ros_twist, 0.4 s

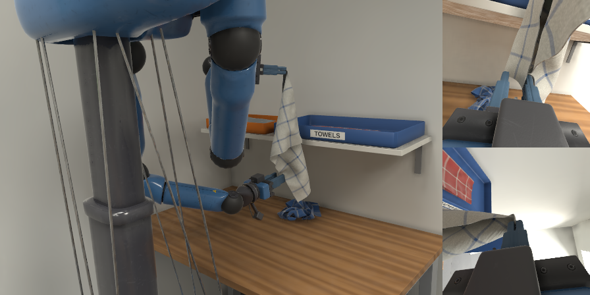R 500 -36 597, 67 -74 -10, 7 -8 99, 2. L 504 -4 225, 99 -8 13, -8 -100 0, 26. Camera -565 -805 623, 69 69 -20, 70 -71 -5

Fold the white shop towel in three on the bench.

right_twist: {linear: {x: 0.000, y: 0.000, z: 0.000}, angular: {x: 0.00, y: 0.00, z: 0.00}}
right_gripper: {position: 0.000}
left_twist: {linear: {x: 0.000, y: 0.000, z: -0.001}, angular: {x: -0.02, y: -0.01, z: 0.00}}
left_gripper: {position: 0.000}
